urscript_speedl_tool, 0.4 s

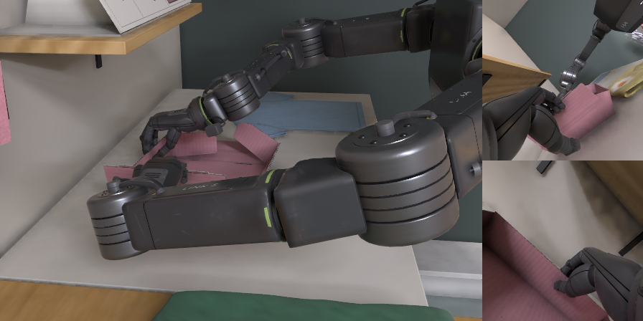R -171 383 998, -41 91 7, -90 -42 16, 0, tips 12 34 105, 17 46 105, 3 46 105, -10 47 101, -24 51 91. L -95 347 730, 8 74 67, -8 68 -73, 55, tips 12 -5 104, 18 -73 106, 4 -73 106, -10 -74 102, -23 -76 91. Base. Camera 429, 0 37 93, 100 1 0

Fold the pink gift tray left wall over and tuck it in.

speedl(in_tool([0.000, 0.000, 0.000, 0.00, 0.00, 0.00]), a=5) # right
rq_move(255) # right
set_thumb([0.000, 0.000, 0.000]) # right
set_index([0.000, 0.000, 0.000]) # right
set_middle([0.000, 0.000, 0.000]) # right
set_ring([0.000, 0.000, 0.000]) # right
set_little([0.000, 0.000, 0.000]) # right
speedl(in_tool([0.002, -0.049, 0.023, 0.07, 0.06, 0.06]), a=5) # left
rq_move(79) # left
set_thumb([0.000, 0.000, 0.000]) # left
set_index([0.000, 0.000, 0.000]) # left
set_middle([0.000, 0.001, -0.003]) # left
set_ring([0.000, 0.000, 0.000]) # left
set_little([0.000, 0.000, 0.000]) # left
set_base([0.000, 0.000, 0.000])
